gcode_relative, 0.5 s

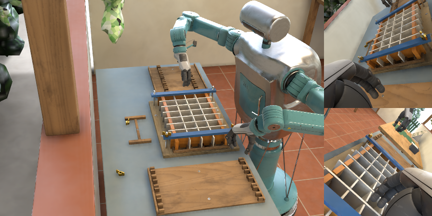R 410 -199 944, -1 1 -100, 26 97 1, 36, tips 15 21 124, 24 72 125, 6 72 125. L 466 351 968, 0 0 -100, -42 91 0, 40, tips 15 -19 124, 24 -74 125, 7 -75 125. Base. Camera 1235 1268 1933, -36 -74 -56, -91 42 2

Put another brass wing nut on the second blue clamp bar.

T2 G91 G1 X0.0 Y0.0 Z0.0 A0.0 B0.0 C0.0 S40.4
M100 (base) 0.0 7.0 -2.4
